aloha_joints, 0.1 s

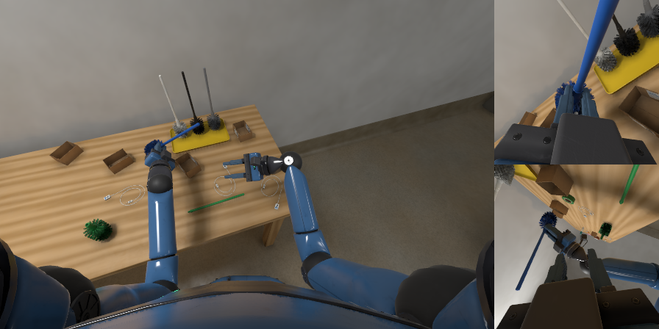R joints -11 9 101 66 -83 79, 499 68 1040, 9 94 -33, -83 -12 -55, 36. L joints 11 -2 107 -15 -31 -38, 620 351 1020, 91 32 -25, 1 -63 -77, 14. Torso joints 726. Base. Head 0 55. Camera 103 0 1641, 57 0 -82, 0 -100 0
[0.189, -0.029, 1.873, -0.269, -0.547, -0.658, 0.15, -0.184, 0.161, 1.768, 1.154, -1.442, 1.377, 0.38, 0.726, 0.000, 0.000, 0.000, -0.002, 0.960]

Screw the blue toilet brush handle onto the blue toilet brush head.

[0.160, 0.096, 1.745, -0.216, -0.627, -0.484, 0.00, -0.178, 0.186, 1.699, 1.116, -1.481, 0.958, 0.38, 0.726, 0.000, 0.000, 0.000, -0.003, 0.960]
